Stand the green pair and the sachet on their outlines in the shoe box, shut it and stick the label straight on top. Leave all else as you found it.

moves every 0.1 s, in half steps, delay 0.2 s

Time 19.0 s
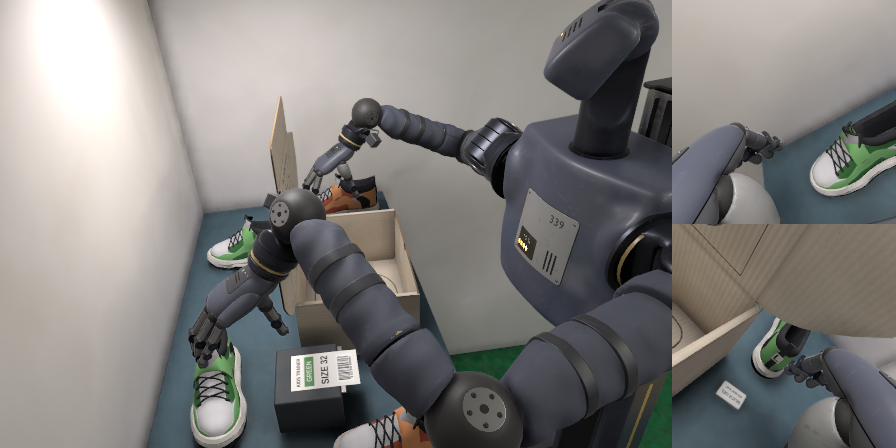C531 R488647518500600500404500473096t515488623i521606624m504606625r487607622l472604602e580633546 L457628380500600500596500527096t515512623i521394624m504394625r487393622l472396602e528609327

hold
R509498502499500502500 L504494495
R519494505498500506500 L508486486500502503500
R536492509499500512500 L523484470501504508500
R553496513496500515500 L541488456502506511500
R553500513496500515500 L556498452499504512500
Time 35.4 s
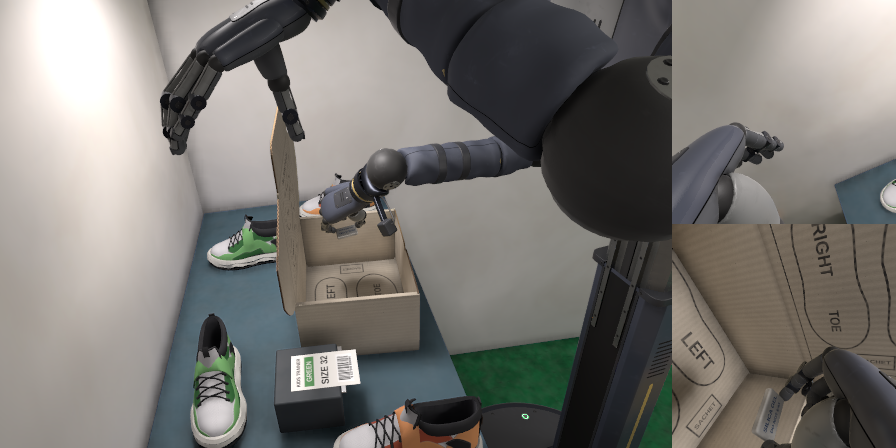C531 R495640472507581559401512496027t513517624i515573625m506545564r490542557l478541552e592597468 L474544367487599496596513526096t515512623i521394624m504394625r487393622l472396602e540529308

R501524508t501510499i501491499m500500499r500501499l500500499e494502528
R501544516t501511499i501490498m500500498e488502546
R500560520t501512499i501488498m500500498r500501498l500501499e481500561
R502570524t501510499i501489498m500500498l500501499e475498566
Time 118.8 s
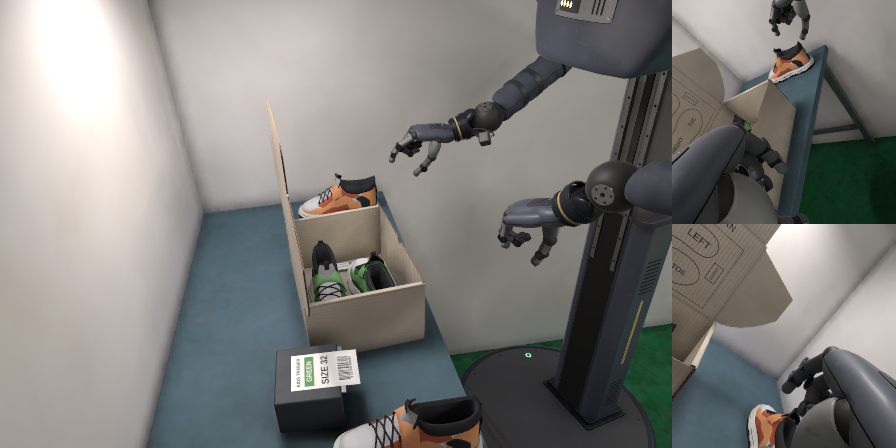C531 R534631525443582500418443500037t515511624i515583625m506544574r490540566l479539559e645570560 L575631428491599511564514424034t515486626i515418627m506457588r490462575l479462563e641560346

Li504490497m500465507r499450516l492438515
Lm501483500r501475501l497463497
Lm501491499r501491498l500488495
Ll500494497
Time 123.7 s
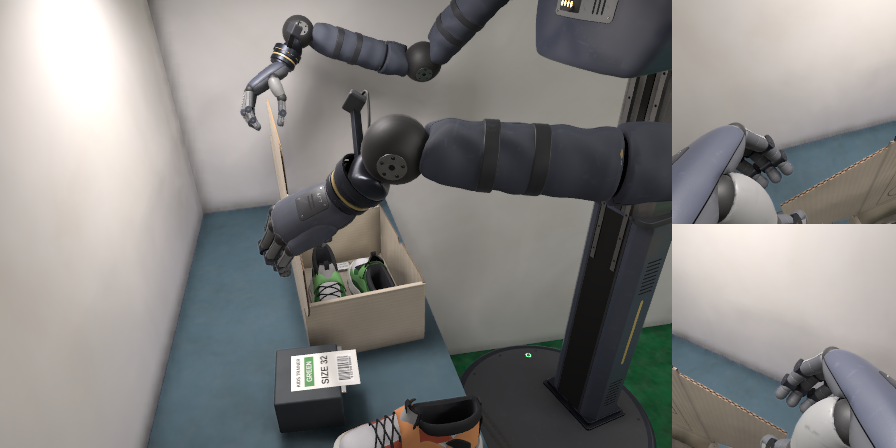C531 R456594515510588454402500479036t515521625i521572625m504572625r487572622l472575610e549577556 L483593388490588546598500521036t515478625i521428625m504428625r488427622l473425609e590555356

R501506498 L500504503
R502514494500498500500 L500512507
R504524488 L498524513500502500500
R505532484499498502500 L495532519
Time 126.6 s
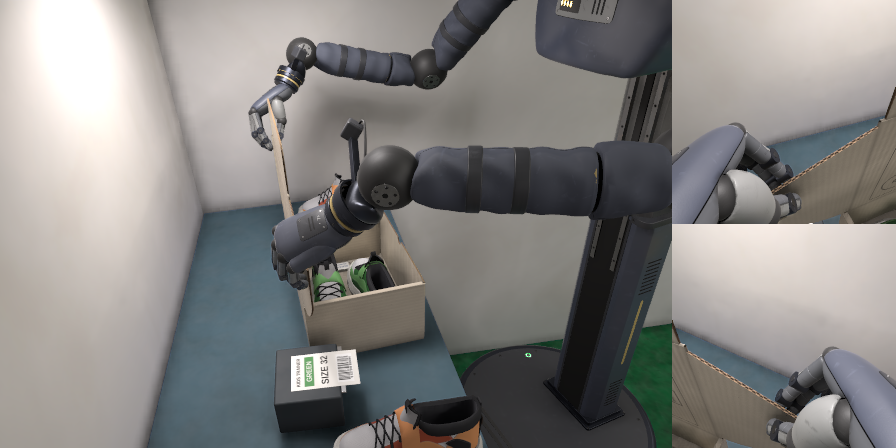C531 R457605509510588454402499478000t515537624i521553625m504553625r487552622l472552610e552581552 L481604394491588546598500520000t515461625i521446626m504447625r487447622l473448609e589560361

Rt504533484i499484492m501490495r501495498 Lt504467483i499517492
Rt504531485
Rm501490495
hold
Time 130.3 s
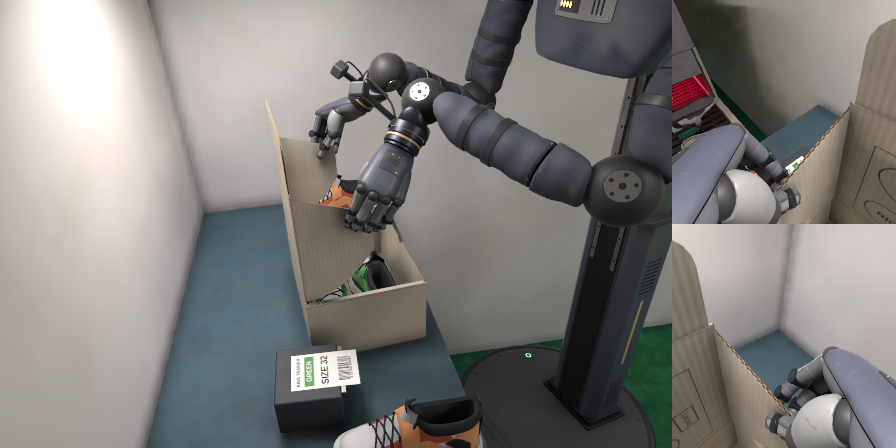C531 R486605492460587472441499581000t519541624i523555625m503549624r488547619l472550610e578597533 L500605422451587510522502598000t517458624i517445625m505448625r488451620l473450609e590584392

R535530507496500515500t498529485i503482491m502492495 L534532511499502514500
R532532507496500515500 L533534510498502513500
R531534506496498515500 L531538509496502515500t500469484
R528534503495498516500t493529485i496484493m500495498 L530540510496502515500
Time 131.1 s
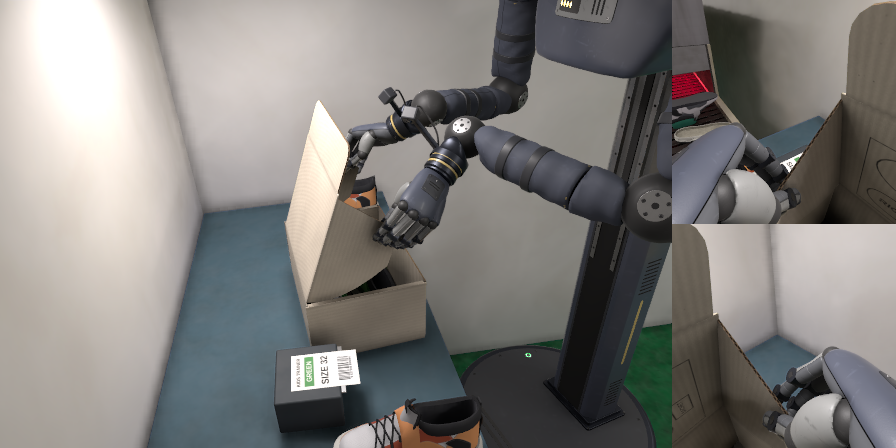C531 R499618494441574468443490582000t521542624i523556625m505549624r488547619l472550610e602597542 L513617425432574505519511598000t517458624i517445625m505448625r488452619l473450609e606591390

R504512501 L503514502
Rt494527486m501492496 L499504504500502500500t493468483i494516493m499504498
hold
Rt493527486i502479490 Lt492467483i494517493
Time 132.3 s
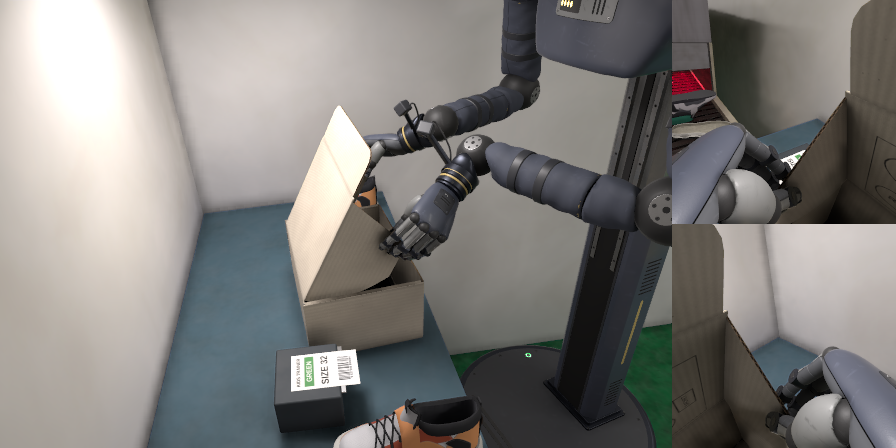C531 R501622494437571468444488582000t520542624i522556625m504549624r488547619l472550610e605596543 L515621425429570504518513597000t519458624i521444625m503450624r488452619l473450609e608591390

Rt495514495i499491497m500497499
Rt500499500i500499500m500499500 Lt492470484m502505498
Rt500499500i500501500m500502500r500502500l500502500
Rt499498500i500503500m500503500r500503500l500503500
Rt499497500i500504500m500505500r500505500l500505500 Lt491470484m500506497
Rt498492500i500507500m500511501r500508500l500512500
Rt497488500i500511499m500513501r500512501l500517500
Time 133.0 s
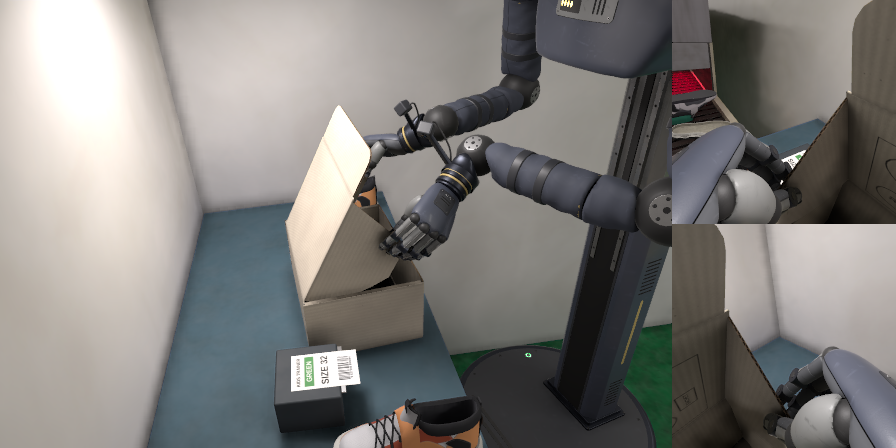C531 R501621494437571467443488582001t520539624i522559626m504552624r488549619l472552610e605596544 L515621425429571504518513597000t519458624i521444625m505449625r488452619l473450609e608591390

Rt496490500i499511499m500511501r500510502
Ri499508498r499511502 Lt490470484
Ri500501500m500503500
R505492504t499499500i500496501
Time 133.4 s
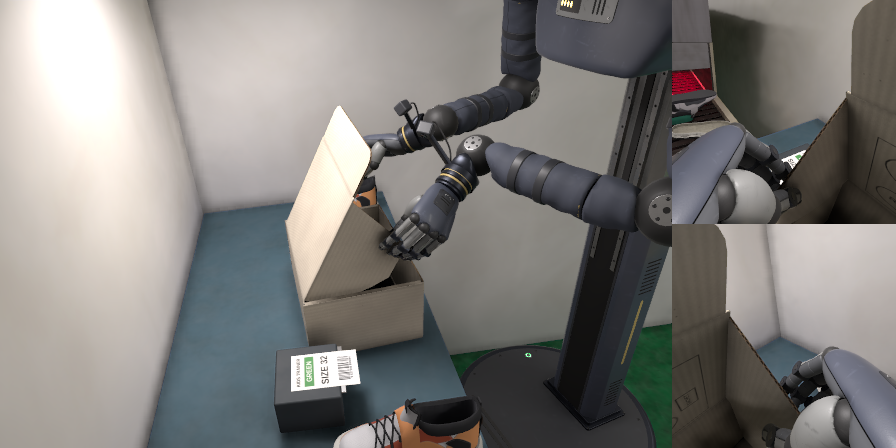C531 R501621494438571467443488581024t517529624i521570625m504564625r488561620l472568610e605596544 L515621425429570504518513597000t518458624i521444625m504449625r488452619l473450609e608591390

R513478510501498498500i500495501
R519454515505494496500i500496500
R524426518509490494500e500490530 Lt489470483
R518406513514486491500e475496526
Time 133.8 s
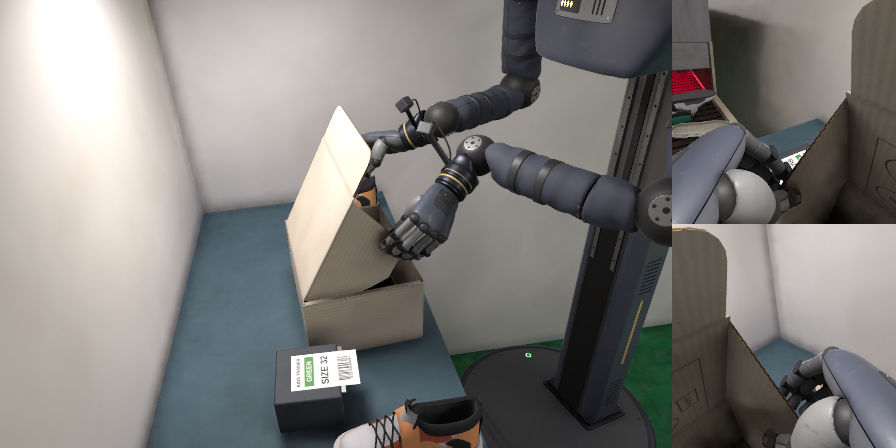C531 R503618495439572467442488580027t515526624i521569626m504567625r487568622l472570610e606595546 L515621425429570504518513597000t518458625i521444625m504449625r488452619l473450609e608591390

R498396503520482487500e441504508
R477396490522478487500t500491500i500509500m500509500r500509500l500509500e407508490
R464400478522474487500t500483500i500517500m500516500r500512500l500517500e379506474
R459408469521470486500t500483500i500517500m500517500r500517500l500516499e369500464
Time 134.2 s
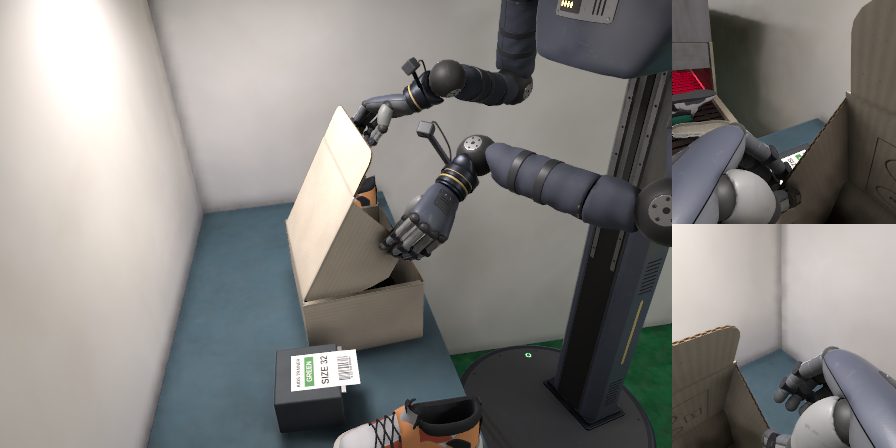C531 R505597497448580469432483571027t515526624i521568625m504567625r487568622l472570610e594595548 L515621426429571504518513597000t518458624i521444625m504449625r488452619l473450609e608591390

R458416463515466486500e375488460
R464426458508464489500e392480463
R473438452500462490500e415478466
R482450444496462492500e433480466
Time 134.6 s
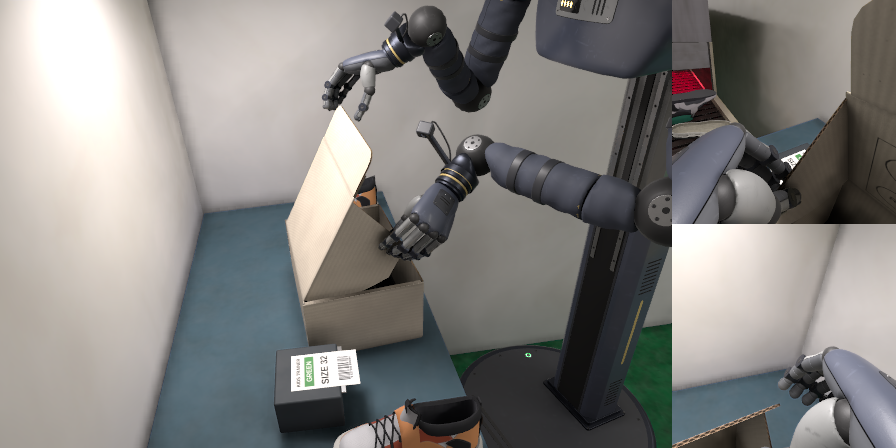C531 R498579491462588471417482553061t515509624i521585625m504585625r487585622l472587609e573594542 L515621426429571504518513597000t518458624i521444625m504450625r488452619l473450609e608591390

R490462434496462492500l501500501
R491474423500464490500
R491484413506466489500l500501500
R490492404513468490500
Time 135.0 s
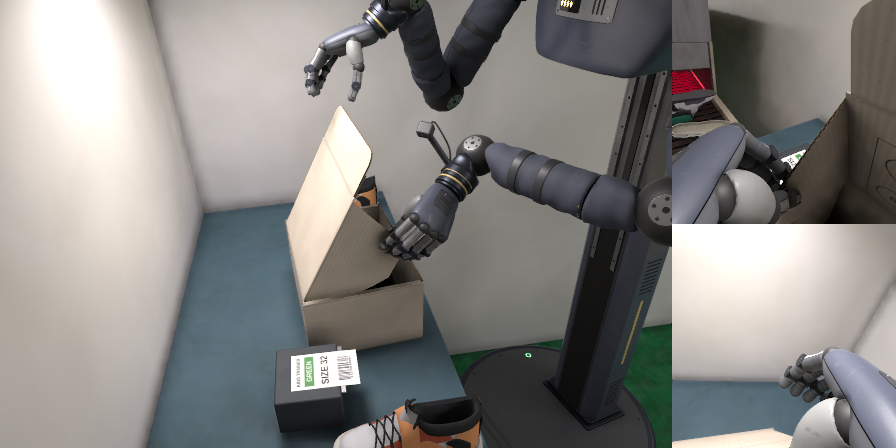C531 R494567476480590461403489524064t515507624i521586625m504586625r487586622l472589609e553589531 L515621426429571504518513597000t518458624i521444625m504449625r488452619l473450609e608591390

R490500397520470490500e434454445
R490508397526474489500l499503499e428442453
R488516403530478490500e427432457
R492522411530480490500e435428460
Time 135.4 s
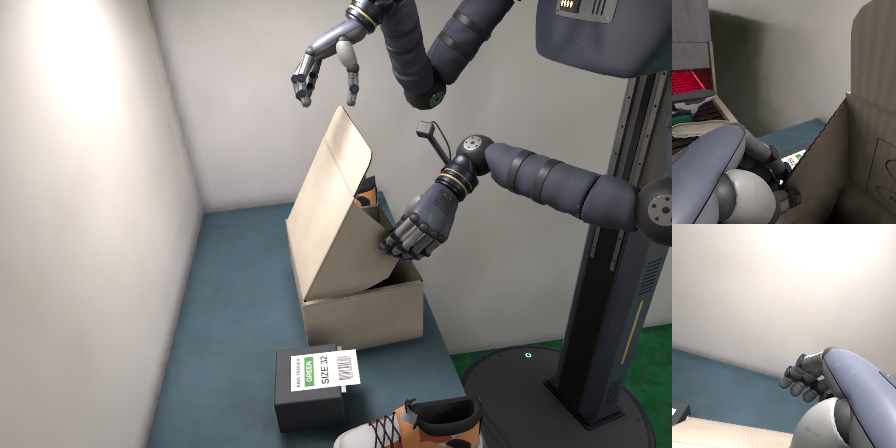C531 R493566455497595470400496499064t515507624i521586625m504586625r487586622l473587610e539579519 L515621426429571504518513597000t518458624i521444625m504450625r488452619l473450609e608591390

R496530422529484492500e448432463
R503538437525488494500l500502499e464448468
R510542457518490496500e480468480
R520540477511492498500e490484497
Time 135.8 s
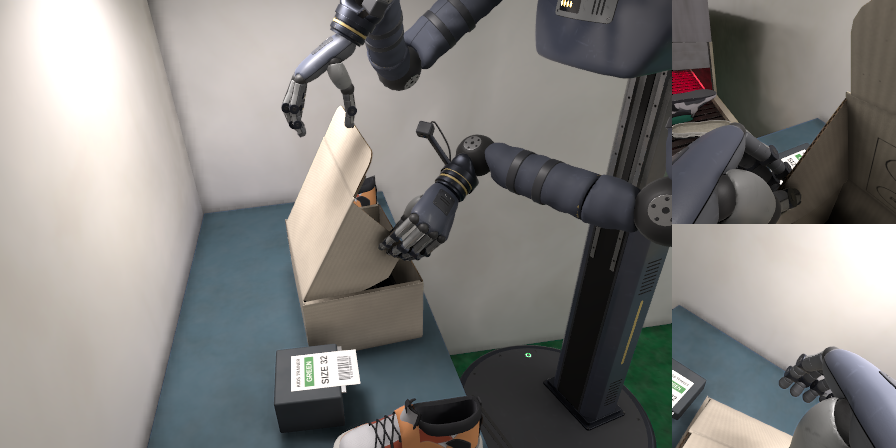C531 R492572437507600494401506485064t515507624i521586625m504586625r487586622l472588610e527564510 L515621426429571504518513597000t518458624i521444625m504450625r488452619l473450609e608591390

R529536495506496499500l499504499e495494514
R536536505e501506518
R537534508l499503499
R535538507l500499500
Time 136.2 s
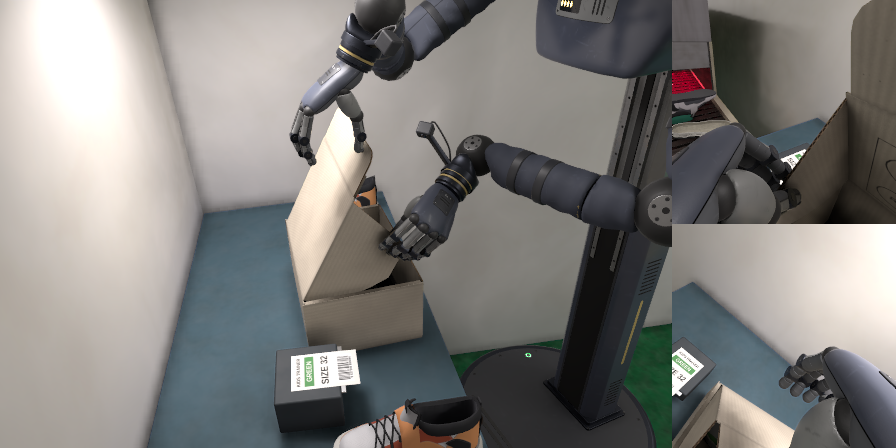C531 R497581433508600502402509481063t515508624i521586625m504586625r487586622l473588609e526562511 L515621426429571504519513597000t517458625i521444625m504450625r488452619l473450609e608591390

R531546506t500497500
R524552505t500496500
R515556504t500495500
R505556504t499496500 L500494500
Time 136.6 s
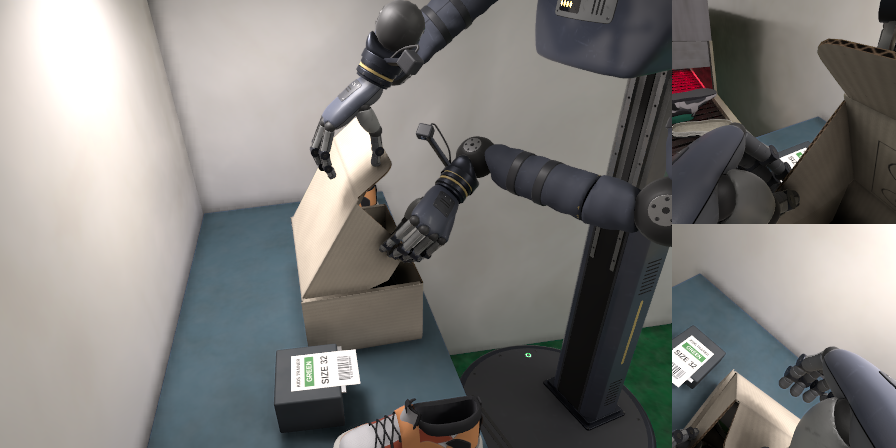C531 R504589434509600502402509481062t515510624i521586625m504586625r487586622l472589609e529568514 L515622425430571504519513597000t515459625i521445625m504449625r488452619l473450609e608591390

R493556502
R483554499t499497500
R477550497
R471544495t499501500
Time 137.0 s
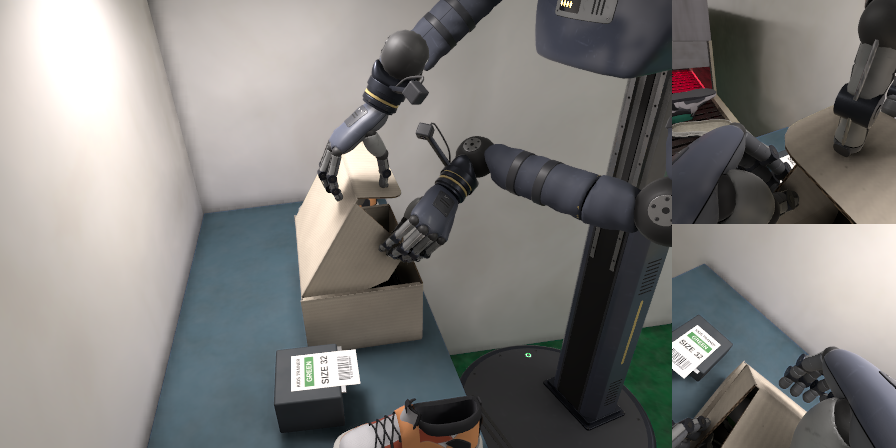C531 R504599434509600502402509481066t515505624i521586625m504586625r487586622l472589609e532571516 L515622426429571504519513597000t514459624i521445625m503449625r488452619l473450609e608591390

R465538493t499503501e497498500
R465530496t500505501
R471520498500500503500t500507501
R484510498t500510501
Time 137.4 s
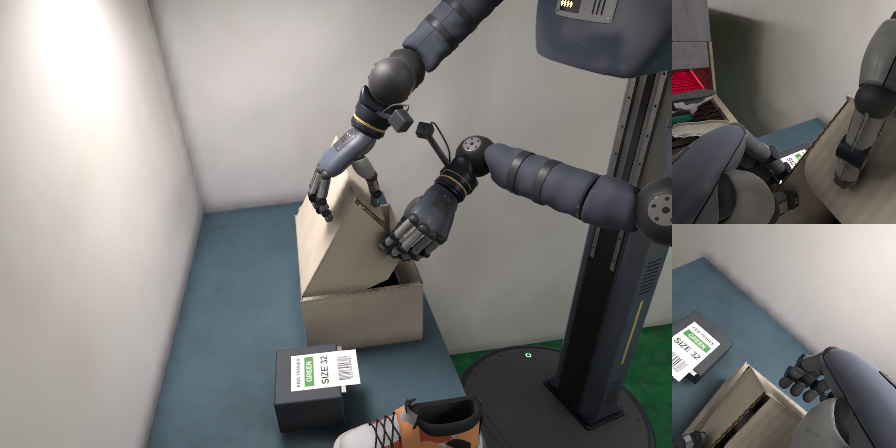C531 R498608433510600502402510481071t514500624i521586625m504586625r487586622l472589609e531571515 L515622425429571504519513597000t515459624i521445625m503449625r488452619l473450609e608591390

R497502500t501511501
R508494503t501512501
R518488506t501512500
R521486506t501511500
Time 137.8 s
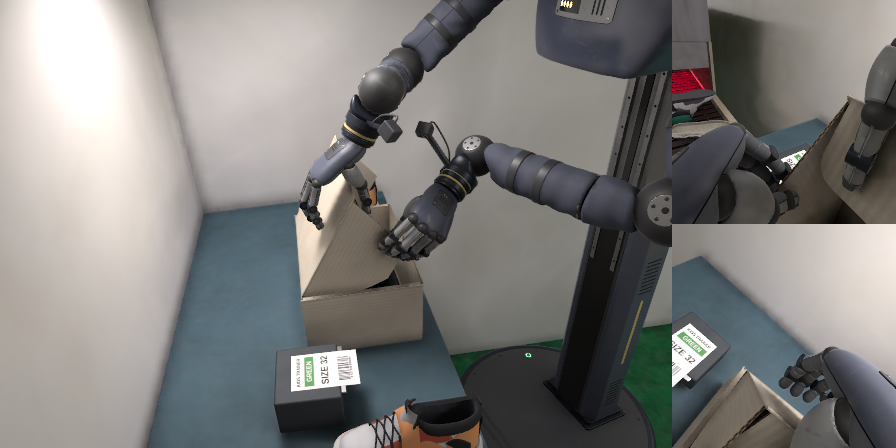C531 R496609432509600502402510480068t514503624i521586625m504586625r487586622l472589609e532571515 L515621425429570504519513597000t515459624i521445625m503449625r488452619l473450609e608591390

R516488505
R508490503
hold
R497498500
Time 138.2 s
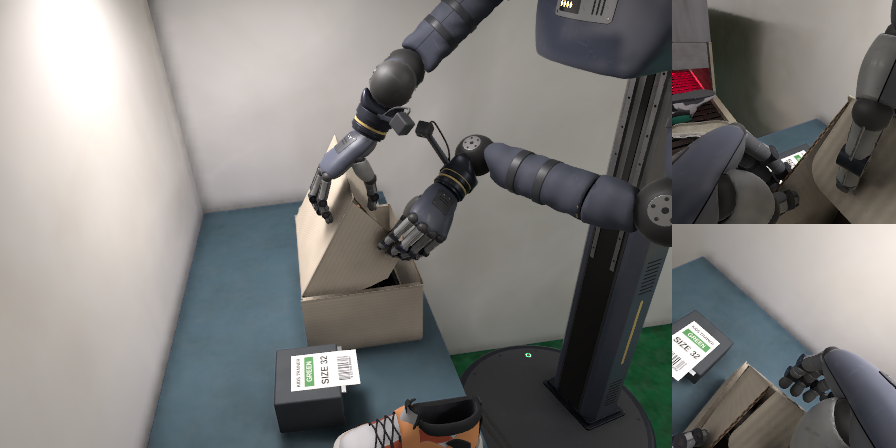C531 R500607433509600502402509480062t515509625i521586625m504586625r487586622l472589609e532572516 L515621425429570504519513597000t515459624i521445625m503449625r488452619l473450609e608591390

Rt500505499
Rt500504499 Li498521490m501506498
Lt495484493i499511496m501503499
Lt499500500i499500500m500501500
Rt500503500 Lt500501500i499499500m500499500r500498500l500498500
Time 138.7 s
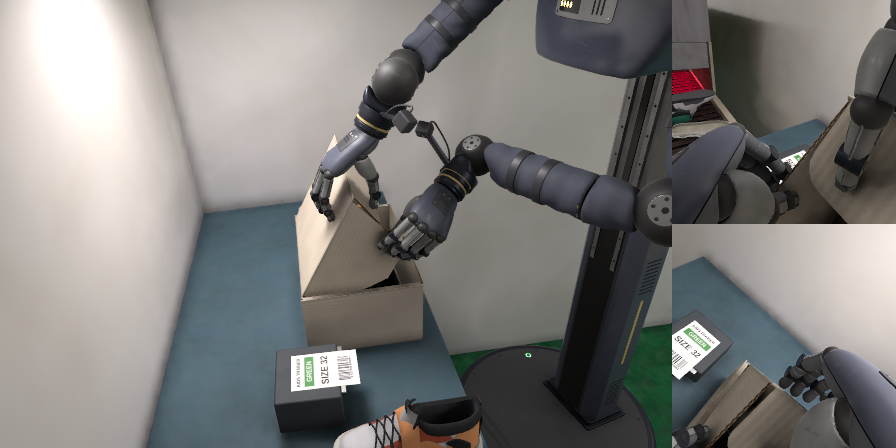C531 R500606433509600502402509480062t515509624i521586625m504586625r487586622l472589609e532572516 L515621425429570504519513597000t515459624i522445625m504449625r488452619l473450609e608591390

Lt499502500i500497500m499497500r500497500l500497500
Lt499503499i500497499m500496499r500495500l500495500
Lt499508499i500492499m500491499r500491501l500488500
Rt500502501 Lt500513500i500488500m500487500r500490501l500485500
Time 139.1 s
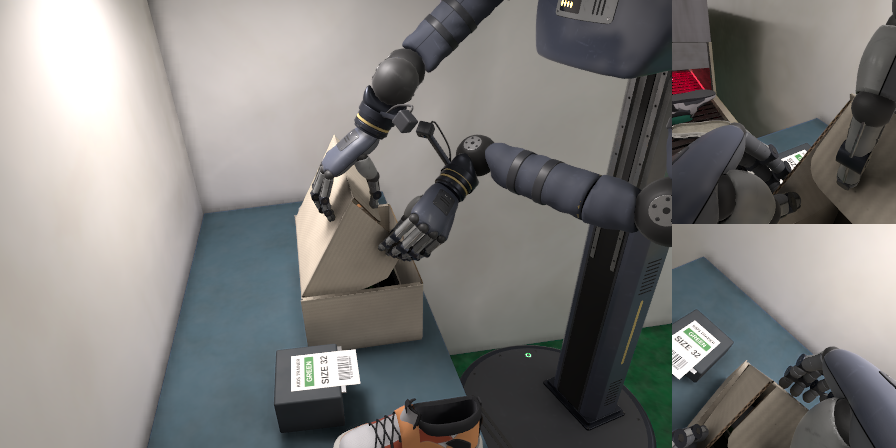C531 R500606433509600502402509480062t515509624i521586625m504586625r487586622l472589609e532572516 L515621425429571504519513597002t515461625i521442626m503446625r488450619l473447609e608591389

Lt500510500i500492500r500490501
Rt500501501 Li500498500r499490501l500493500
Li500501500
L506494499m501499500r500496501
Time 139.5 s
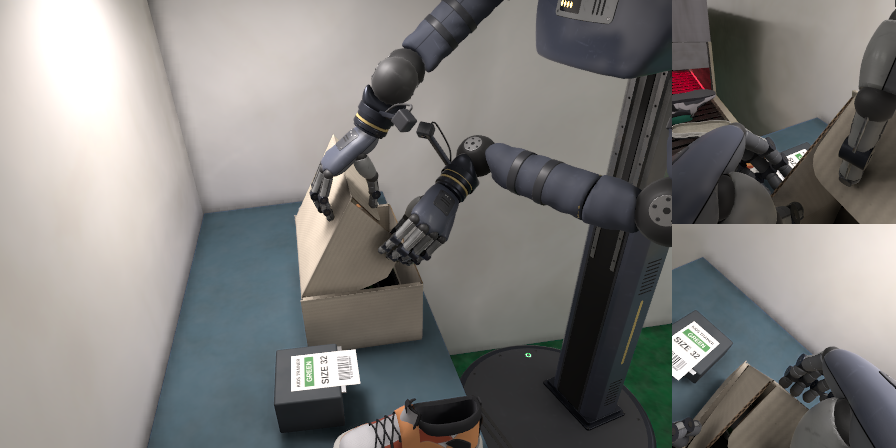C531 R500606433509600502402509481063t515509625i521586625m504586625r487586622l472589609e532572516 L515622425430571504519513597025t515473624i521431625m503434625r488438620l473433609e608591389

L516484499
Rt500502500 L531474499500500497500
L547462498499502494500
Rt500502499 L548470483496504489500e520492467
